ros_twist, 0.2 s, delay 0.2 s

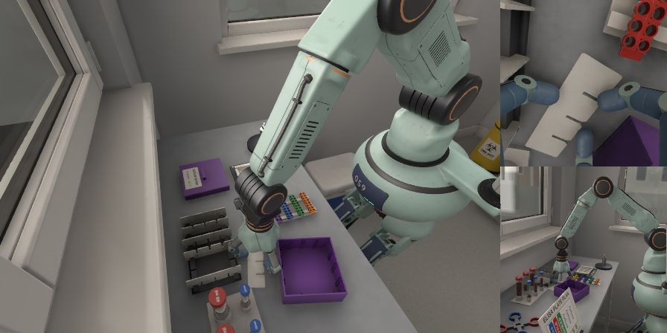R 452 94 1, 0 -1 -100, -96 27 0, 43, tips 0 -33 134, 19 11 132, -28 17 133. Base. Camera 565 369 595, -23 -68 -69, -95 32 -1

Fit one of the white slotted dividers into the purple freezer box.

twist: {linear: {x: 0.000, y: 0.000, z: 0.000}, angular: {x: 0.00, y: 0.00, z: 0.00}}
gripper: {position: 0.040}
thumb: {thumb_x: 0.000, thumb_y: 0.000, thumb_z: 0.000}
index: {index_x: -0.011, index_y: -0.006, index_z: 0.000}
middle: {middle_x: 0.000, middle_y: 0.000, middle_z: 0.000}
cmd_vel: {linear: {x: 0.000, y: 0.000}, angular: {z: 0.00}}
